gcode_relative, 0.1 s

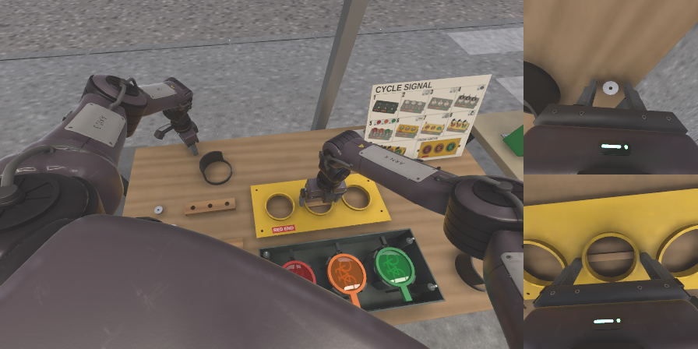R 507 22 32, 1 0 -100, 58 -81 1, 110. L 498 557 14, 0 0 -100, 42 91 0, 50. Base. Camera 119 36 740, 47 25 -85, 47 -88 0

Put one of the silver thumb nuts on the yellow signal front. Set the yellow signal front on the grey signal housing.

T1 G91 G1 X-0.2 Y-0.3 Z0.0 A0.0 B0.0 C-0.2 S110.0
T2 G91 G1 X-0.1 Y-0.2 Z0.3
